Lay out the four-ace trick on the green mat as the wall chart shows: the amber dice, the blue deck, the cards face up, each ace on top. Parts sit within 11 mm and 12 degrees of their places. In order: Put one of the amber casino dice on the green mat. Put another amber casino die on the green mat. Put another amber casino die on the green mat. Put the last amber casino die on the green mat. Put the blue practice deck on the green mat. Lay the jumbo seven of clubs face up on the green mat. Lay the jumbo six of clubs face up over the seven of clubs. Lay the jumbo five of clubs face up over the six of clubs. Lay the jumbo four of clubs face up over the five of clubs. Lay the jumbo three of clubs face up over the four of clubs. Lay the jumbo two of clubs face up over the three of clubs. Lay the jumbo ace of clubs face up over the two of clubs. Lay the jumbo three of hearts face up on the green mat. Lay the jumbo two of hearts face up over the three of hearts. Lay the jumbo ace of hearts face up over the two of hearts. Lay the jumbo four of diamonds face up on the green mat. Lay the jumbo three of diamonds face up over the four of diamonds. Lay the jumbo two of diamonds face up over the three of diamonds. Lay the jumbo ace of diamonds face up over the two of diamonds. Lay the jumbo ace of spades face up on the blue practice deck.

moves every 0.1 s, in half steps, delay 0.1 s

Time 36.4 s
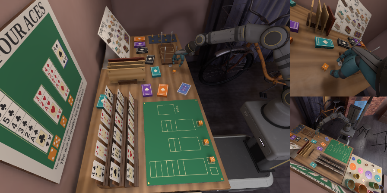C551 R547662453487598484422500562020t512517605i513562605m506537562e631589398

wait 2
R496508496
R495518492
R489532485500498498500
R487542483
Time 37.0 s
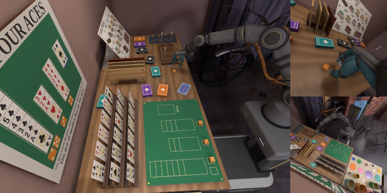C551 R546664452487598484422500562020t512517605i513562605m506537562e630589398

R485544483500498500500
R489540485
R493530491
R496520496
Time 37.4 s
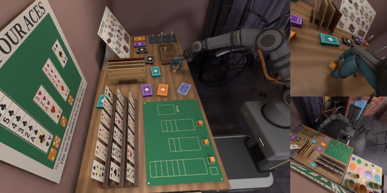C551 R544672449487598484421500561020t512517605i513562605m506537562e628592399

R498510498
hold
hold
Rt500506500i500496500
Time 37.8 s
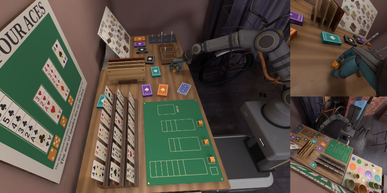C551 R544673449487598484421500561020t512517605i513562605m506537562e627593400

Rt500512500i500490500
Rt500513500i500489500
Rt500505500i500489500
Ri500499500
